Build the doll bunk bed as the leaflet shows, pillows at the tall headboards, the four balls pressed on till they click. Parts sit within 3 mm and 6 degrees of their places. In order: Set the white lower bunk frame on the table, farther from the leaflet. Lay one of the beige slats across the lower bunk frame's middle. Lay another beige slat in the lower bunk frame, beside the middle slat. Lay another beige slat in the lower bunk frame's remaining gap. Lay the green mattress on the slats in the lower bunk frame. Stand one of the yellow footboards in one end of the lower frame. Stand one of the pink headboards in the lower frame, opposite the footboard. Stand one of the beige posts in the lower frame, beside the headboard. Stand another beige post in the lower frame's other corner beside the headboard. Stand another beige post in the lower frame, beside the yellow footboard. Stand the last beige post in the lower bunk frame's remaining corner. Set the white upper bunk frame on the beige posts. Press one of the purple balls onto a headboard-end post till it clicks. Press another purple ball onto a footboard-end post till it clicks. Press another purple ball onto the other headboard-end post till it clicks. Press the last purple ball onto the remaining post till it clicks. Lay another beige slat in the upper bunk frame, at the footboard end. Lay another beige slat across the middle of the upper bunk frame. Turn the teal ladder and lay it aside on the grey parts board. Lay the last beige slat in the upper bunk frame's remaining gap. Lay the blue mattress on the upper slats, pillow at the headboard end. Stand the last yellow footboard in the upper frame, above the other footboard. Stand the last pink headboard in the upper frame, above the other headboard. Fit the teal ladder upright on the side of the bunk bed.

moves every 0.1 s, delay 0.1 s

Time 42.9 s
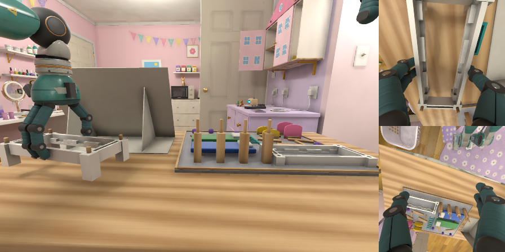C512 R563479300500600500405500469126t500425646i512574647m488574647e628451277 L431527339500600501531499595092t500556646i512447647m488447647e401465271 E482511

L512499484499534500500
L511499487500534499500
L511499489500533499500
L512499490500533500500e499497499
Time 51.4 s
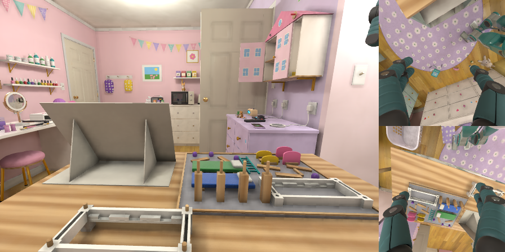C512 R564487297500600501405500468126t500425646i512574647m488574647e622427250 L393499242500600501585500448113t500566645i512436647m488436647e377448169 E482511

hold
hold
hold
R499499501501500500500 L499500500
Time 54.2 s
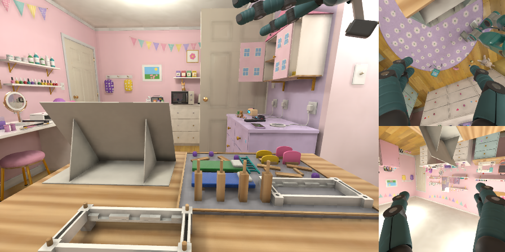C512 R529470327419523553448511415126t500425646i512574647m488574647e632441249 L393498242500600500585500448113t500566645i512436647m488436647e377447170 E482511

R500487486509483501500e504505498
R506493488507484498500e503504498
R509501487505484494500e503504498
R512510487503486491500e503505498
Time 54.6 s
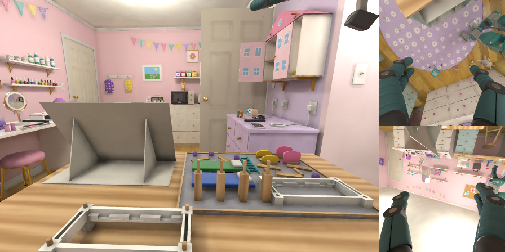C512 R527464319406516531473522406126t500425646i512574647m488574647e634443248 L393498242500600500585500448113t500566645i512436647m488436647e377447170 E482511

R516517489501487487500e503504498
R520522491500489484500e502504499
R525529493498491482500e502504500
R530532496496493480500e502504500
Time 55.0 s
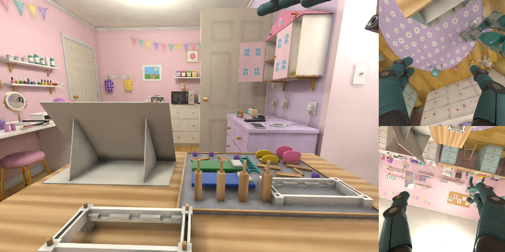C512 R534472314406532513496527404126t500425646i512574647m488574647e635445248 L393498242500600500585500448113t500566645i512436647m488436647e377447170 E482511

R534533498495496478500e502504500
R538535501494499477500e502505500
R541531503494501477500e502504500
R544531504494503476500e501504501
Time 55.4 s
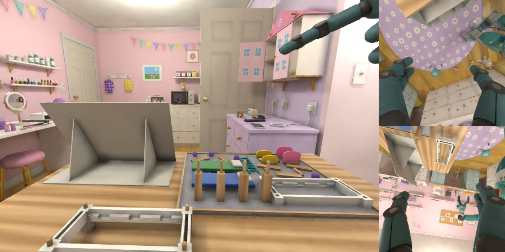C512 R549487312420560504509519402126t500425646i512574647m488574647e636447247 L393499242500600500585500448113t500566645i512436647m488436647e377448170 E482511

R545528505494505477500e501504501
R547526506494507477500e501504502
R546520506495508478500e501503501
R545517505495508479500e501503501
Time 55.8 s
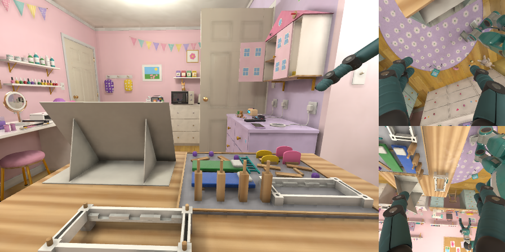C512 R570499314445584502506507400126t500425646i512574647m488574647e637448247 L393498242500600500585500448113t500566645i512436647m488436647e377448170 E482511

R543514505495509480500e500503502
R541510504497509482500e500502501
R538508503497509483500e501502500
R534505502498509485500e501502501
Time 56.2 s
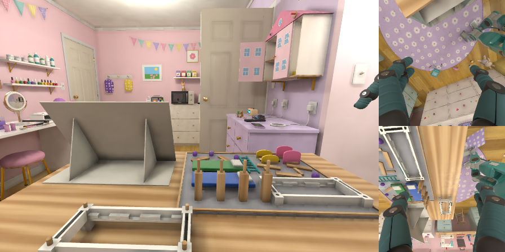C512 R589506316472596501494500400126t500425646i512574647m488574647e637449248 L393498242500600500585500448113t500566645i512436647m488436647e377447170 E482511

R530505502498509487500
R525503502498507489500
R521502501498506491500
R516500501499505493500
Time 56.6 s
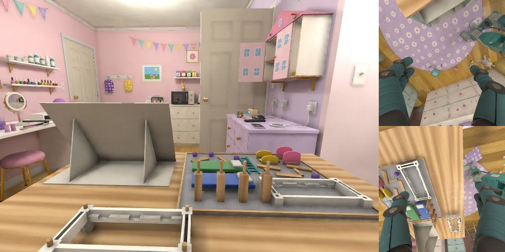C512 R603508317491600501481499402126t500425646i512574647m488574647e637450248 L393499242500600500585500448113t500566645i512436647m488436647e377448170 E482511

R512500500500503494500
R507500500500502496500
hold
R500500500
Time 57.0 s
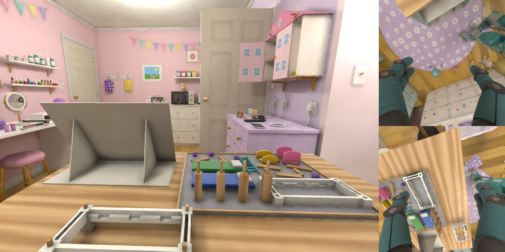C512 R609508317500600500476500403126t500425646i512574647m488574647e637450248 L393499242500600500585500448113t500566645i512436647m488436647e377448170 E482511

hold
hold
B500500502
B501499509
B503498520
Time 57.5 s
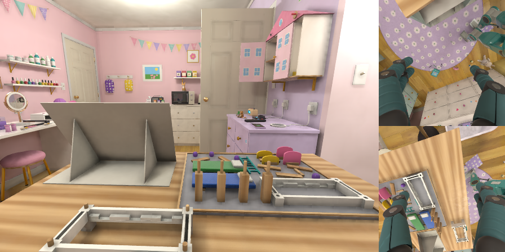C512 R609508317500600500475500403126t500425646i512574647m488574647e637450248 L393499242500600500585500448113t500566645i512436647m488436647e377448170 E482511

B506498533
B508497544
B509496555
B510495563
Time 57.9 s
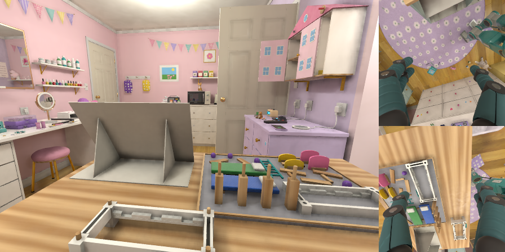C512 R609508317500600500476500403126t500425646i512574647m488574647e638450245 L393499242500600500585500448113t500566645i512436647m488436647e376448172 E482511

B511495569
B513495574
B513495577
B513495577
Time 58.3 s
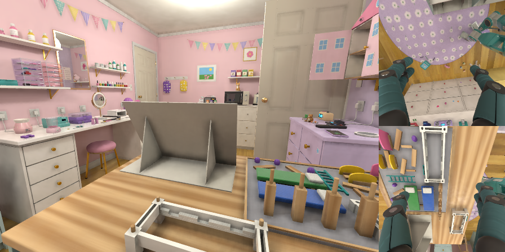C512 R609508317500600500476500403126t500425646i512574647m488574647e638450244 L393499242500600500585500448113t500566645i512436647m488436647e376448173 E482511

B513495576
B512495573
B511495568
B510496561
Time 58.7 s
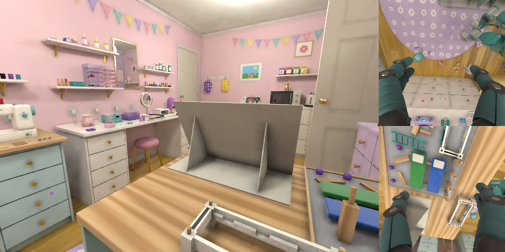C512 R609508317500600500475500403126t500425646i512574647m488574647e637450248 L393499242500600500585500448113t500566645i512436647m488436647e377448169 E482511

B509497553
B507497542
B505498531
B503499519
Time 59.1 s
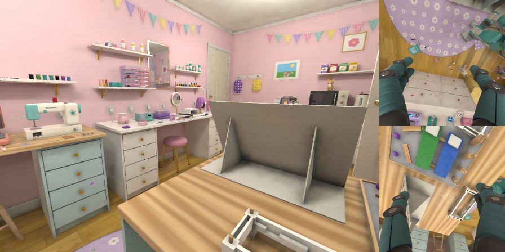C512 R609508317500600500475500403126t500425646i512574647m488574647e637450248 L393499242500600500585500448113t500566645i512436647m488436647e377448169 E482511

hold
hold
hold
hold
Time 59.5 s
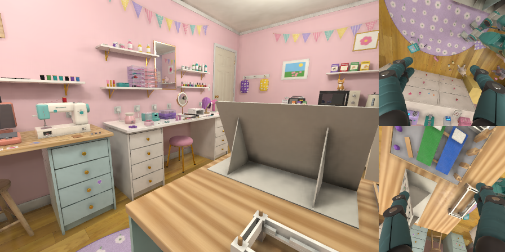C512 R609508317500600500475500403126t500425646i512574647m488574647e637450248 L393499242500600500585500448113t500566645i512436647m488436647e377448170 E482511

hold
hold
E490509
E465530
E434556
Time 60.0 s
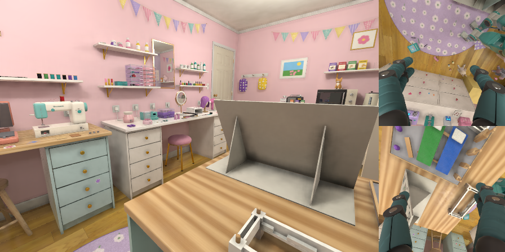C513 R607508319500600500477500403126t500425646i512574647m488574647e637450251 L393498240500600500586500450113t500566645i512436647m488436647e378447167 E481512

E411576
E406580
E424565
hold
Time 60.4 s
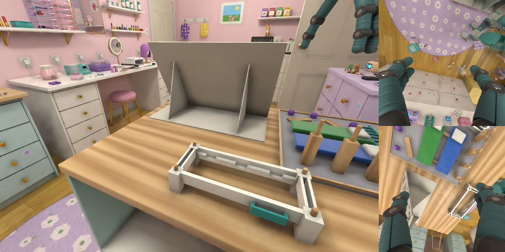C530 R569501351500600500512500401126t500425646i512574647m488574647e621443296 L395491203500600500598500482113t500566645i512436647m488436647e406441130 E461530

hold
hold
hold
hold
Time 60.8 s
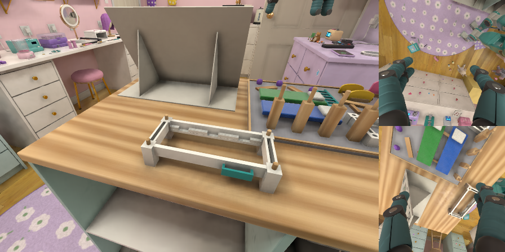C536 R556499358500600500523500403126t500425646i512574647m488574647e613441309 L398489193500600500600500493113t500566645i512436647m488436647e417439121 E454535

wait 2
R505500512t500507500i500494500m500494500
R511502526t500512500i500488500m500488500
R517506539500501500500t500511500i500489500m500489500
R521510549t500509499i500490499m500490499
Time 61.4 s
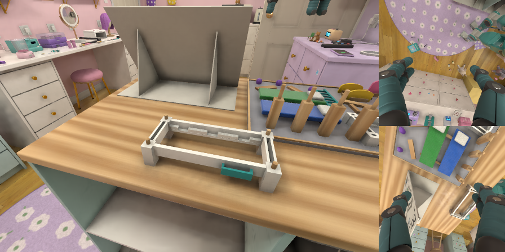C536 R558499364500600500523500403118t500432646i512567647m488567647e611441311 L398489192500600500600500493113t500566645i512436647m488436647e417439121 E454535

R522519552500501500500t500507500i500489500m500489500
R521527550501501500500t500506500i500489500m500489500
R519537545t500506500i500488500m500488500
R516546539501501500500t500506500i500489500m500489500
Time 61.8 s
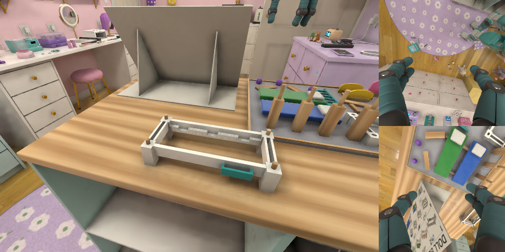C536 R567507384500600499521499402094t500442646i512553647m488553647e603443319 L398489192500600500600500493113t500566645i512436647m488436647e417438121 E454535

R513553530t500507500i500489500m500489500
R509557523501501500500t500508500i500488500m500488500
R506558515t500509500i500488500m500488500e480525515
R504556510t500509500i500488500m500488500e481524512
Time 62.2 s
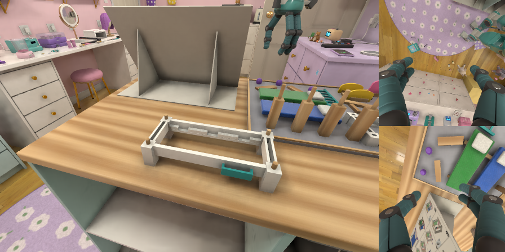C536 R573529398500600499520499402072t500450646i512540647m488540647e592452328 L398489192500600500600500493113t500566645i512436647m488436647e417438121 E454535

R502547505t500509500i500488500m500488500e487522508
R501537502501501499500t500511500i500487500m500488500
R501520501t500512500i500487500m500487500
Rt500512500i500493500m500489500
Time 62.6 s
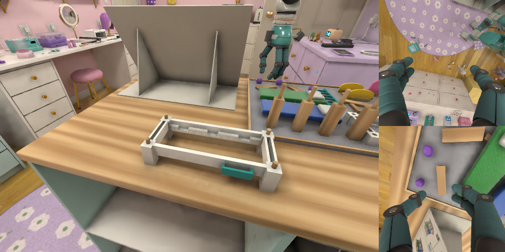C536 R574549400500600499520499402046t500462646i512525647m488525647e585462332 L398489192500600500600500493113t500566645i512436647m488436647e417438121 E454535

R500500500t500513500i500494500m500494500
Rt500513500i500496500m500497500
Rt500502499i500498499m500497499
Rt500509496i500491497m500491497
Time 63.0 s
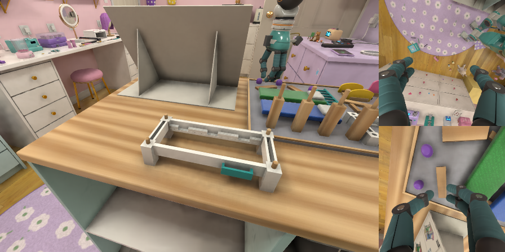C536 R574551400500600500520500402021t500478646i512516647m488516647e585463333 L398489192500600500600500493113t500566645i512436647m488436647e417438121 E454535

Rt500504500i500499500m500499500
R502505501500500499500t500506499i500496499m500497499
R504512501500499498500t500514495i500490496m500491496
R504516500500499498500t500501501i500503501m500503501
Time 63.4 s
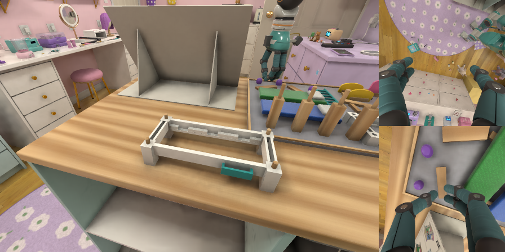C536 R575551401501600500520500402011t500484645i512512646m488511646e585463333 L398489192500600500600500493113t500566645i512436647m488436647e417438121 E454535

R502515500t500497502
R501510500
Ri500503501
R500502500
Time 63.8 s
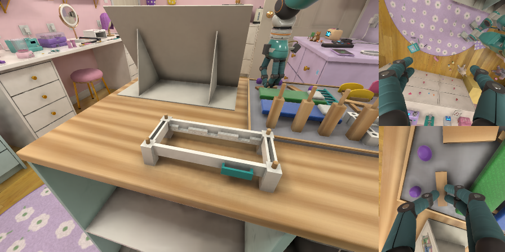C536 R576557401503600500520499402010t500486645i512514646m488512646e583467333 L398489192500600500600500493113t500566645i512436647m488436647e417438121 E454535

Rm500503501
Rt500502500i500497500m500500501
Rt500504500i500495500m500497501
Ri500495500
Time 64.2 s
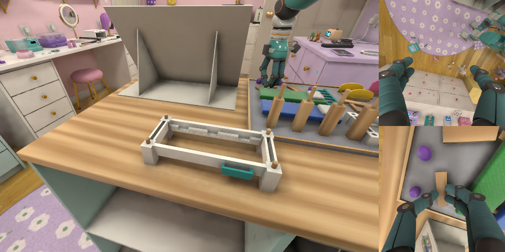C536 R576557401503600500520499402010t500486645i512513647m488512646e583467334 L398489192500600500600500493113t500566645i512436647m488436647e417438121 E454535

Rt500504501i500495500m500497501
Rt500504501i500494500m500496501
Rt500499500i500499499m500496500
Rt500499499m500496500
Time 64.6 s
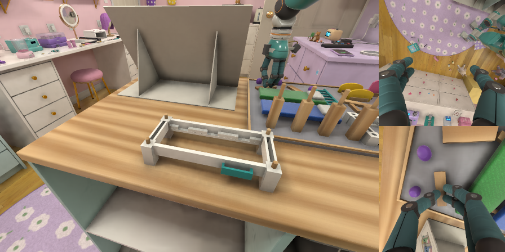C536 R576557401503600500520499402003t500489647i512510648m488508647e583467334 L398489192500600500600500493113t500566645i512436647m488436647e417438121 E454535

Rt500506497i500494497m500498499
Rt500511496i500491497m500497498
Rt500515494i500488496m500494497
hold
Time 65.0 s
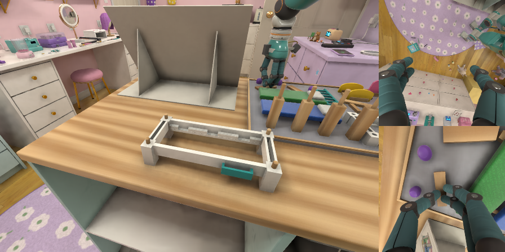C536 R576557401503600500520499402001t500489646i512511647m488504645e583467334 L398489192500600500600500493113t500566645i512436647m488436647e417438121 E454535

Rm500497499
Rt500510495i500489495m500501500
Rt500502498i500496497m500508502
Rt500496500i500502499m500512503
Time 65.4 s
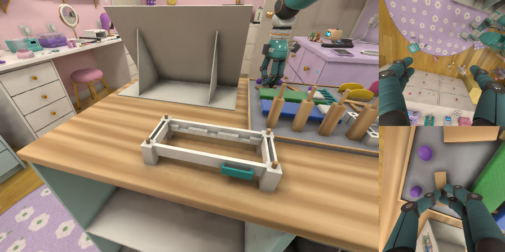C536 R576557401503600500520499402000t500490645i512511648m488502644e583467334 L398489192500600500600500493113t500566645i512436647m488436647e417438121 E454535

Rt500494500i500503499m500512503
Ri500504500
Rt500496500m500508502
Rt500499500i500501500m500508502
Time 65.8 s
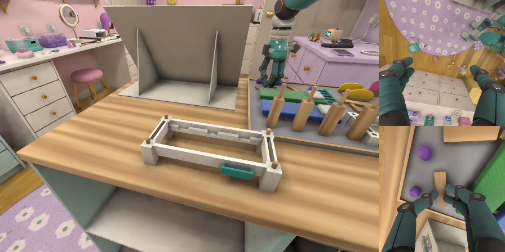C536 R576557401503600500520499402010t500485645i512514646m488510645e583467334 L398489192500600500600500493113t500566645i512436647m488436647e417438121 E454535

Rm500508502
Rm500508502
Rm500507502
Rm500500501
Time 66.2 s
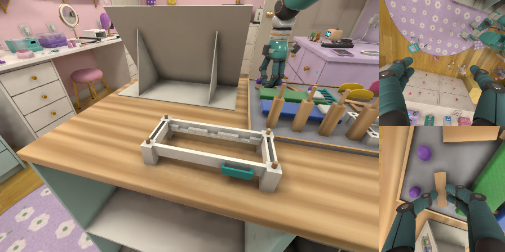C536 R576557401503600500520499402015t500484645i512515646m488517647e583467334 L398489192500600500600500493113t500566645i512436647m488436647e417438121 E454535

Rt500502499i500498499m500497499
R500499500t500505498i500496499m500494498
R500489500t500506498i500495499m500494498
R500476500t500505499i500496499
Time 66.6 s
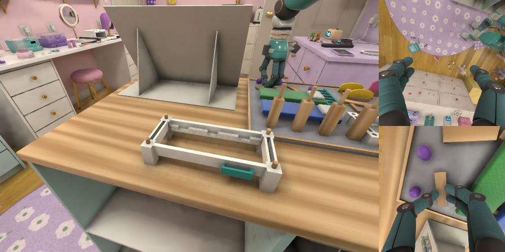C536 R576557401503600500520499402009t500487644i512512646m488514646e583467333 L398489192500600500600500493113t500566645i512436647m488436647e417438121 E454535

R500481500t500496502i500503501m500501501
R500496500t500495502
R500503500
R500502500
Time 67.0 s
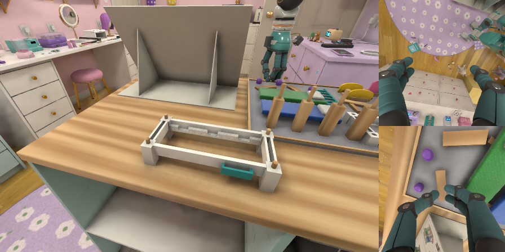C536 R576551401503600500520499402010t500486645i512513646m488513646e585463333 L398489192500600500600500493113t500566645i512436647m488436647e417438121 E454535

hold
hold
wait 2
R500507500499499500500
R500512500499497500500
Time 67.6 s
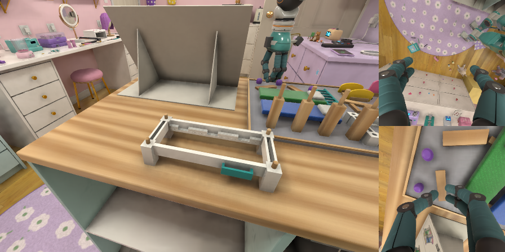C536 R576551401503600500520499402012t500485645i512514646m488514647e585463333 L398489192500600500600500493113t500566645i512436647m488436647e417438121 E454535

R500514500
R500511501
R500507500
hold
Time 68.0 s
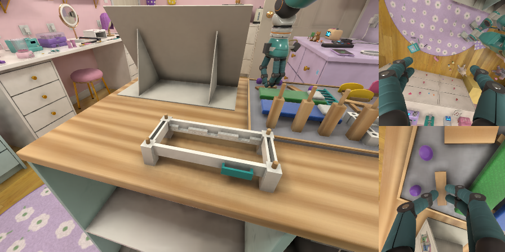C536 R576557401503600499523498403012t500485645i512514646m488514647e583467334 L398489192500600500600500493113t500566645i512436647m488436647e417438121 E454535

hold
Rt500504500i500496500m500496500
Rt500505500i500495500m500495500
Rt500505500i500495500m500495500
Rt500505500i500495500m500494500
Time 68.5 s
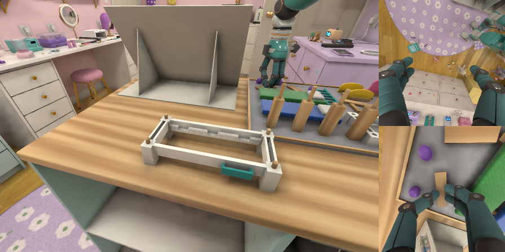C536 R576557401503600499523498403007t500488645i512512647m488512647e583467334 L398489192500600500600500493113t500566645i512436647m488436647e417438121 E454535

R500501500t500500499i500499500m500494500
Rt500504498i500497498m500496498
Rt500509496i500494497m500493497
Rt500513494i500491496m500491495
hold
R500499500
R500489500
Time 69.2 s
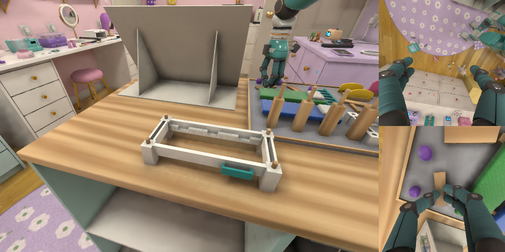C536 R576557401503600499523498403005t500488646i512510647m488510647e583467334 L398489192500600500600500493113t500566645i512436647m488436647e417438121 E454535

R500474500
R500457500
R500444499
R499437497500498500500
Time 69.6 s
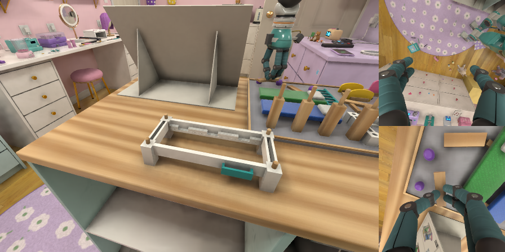C536 R576546401503600499523499403005t500488646i512510647m488510647e586461332 L398489192500600500600500493113t500566645i512436647m488436647e417438121 E454535

R497437494500496500500
R492440486500493501500
R485445477501491501500
R481455470501489501500
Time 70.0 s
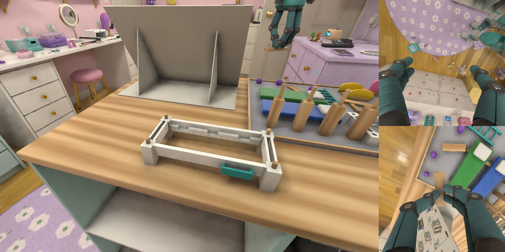C536 R574520398502600500528500404005t500488646i512510647m488510647e593448327 L398489192500600500600500493113t500566645i512436647m488436647e417438121 E454535

R480466469501489501500
R487482480500493501500
R495494493
hold
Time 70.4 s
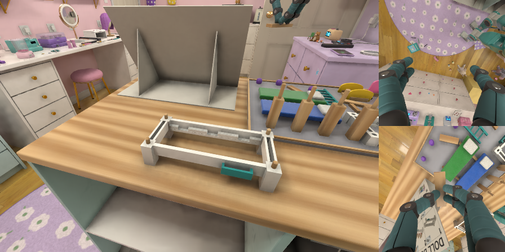C536 R566504387501600503541502409005t500488646i512510647m488510647e602443320 L398489192500600500600500493113t500566645i512436647m488436647e417438121 E454535

hold
R488493483500494501500
R476486465501489502500
R470484455502486503500
